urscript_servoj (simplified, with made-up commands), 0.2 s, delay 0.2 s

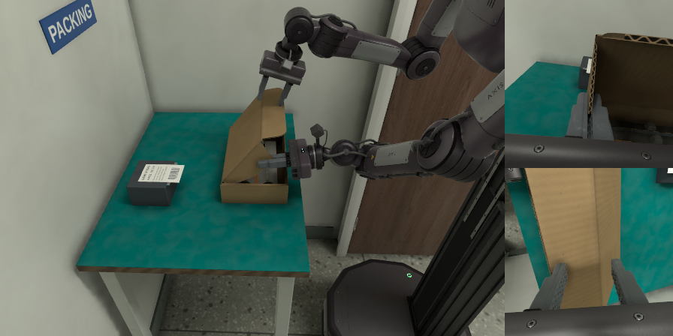R joints 8 8 -22 106 14 -95 91, 513 -150 246, 30 -5 -95, 95 12 29, 50. L joints 18 -4 -87 45 78 -23 44, 514 7 141, 98 16 -13, 16 -99 3, 2. Torso joints 930. Base. Camera 425 685 685, 13 -76 -64, -99 -16 -1
right: servoj([0.1369, 0.1432, -0.3788, 1.8534, 0.2525, -1.6647, 1.5940])
right: rq_move(139)
left: servoj([0.3110, -0.0683, -1.5102, 0.7857, 1.3529, -0.3948, 0.7617])
left: rq_move(250)
set_torso([0.930])
set_base([0.000, 0.000, 0.0000])

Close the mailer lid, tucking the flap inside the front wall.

right: servoj([0.1137, 0.1157, -0.3681, 1.7415, 0.2546, -1.5089, 1.5788])
left: servoj([0.3130, -0.0634, -1.5068, 0.8002, 1.3487, -0.4029, 0.7566])
left: rq_move(254)
set_base([0.000, 0.000, 0.0001])
